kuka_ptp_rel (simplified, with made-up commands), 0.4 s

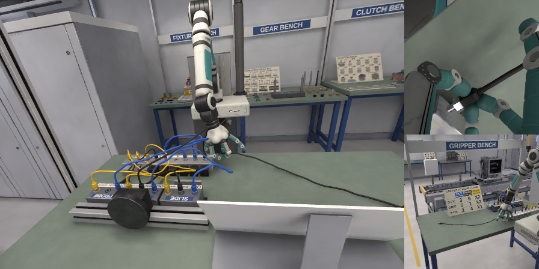R joints -1 20 131 28 31 -20, 448 68 44, 1 24 -97, 100 -6 -1, 13, tips 0 -15 133, 90 -29 145, 8 12 131, -8 11 131, -100 -33 140. Torso joints 659. Base. Camera 1152 87 473, -90 -14 -41, -10 99 -11

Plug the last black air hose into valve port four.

PTP_REL {A1 2.24, A2 1.20, A3 0.38, A4 0.86, A5 -0.90, A6 -3.29}
GRIP(0.6)
SET_middle({middle_x 1.7, middle_y -0.1, middle_z 1.3})
SET_ring({ring_x -1.0, ring_y 0.0, ring_z 1.1})
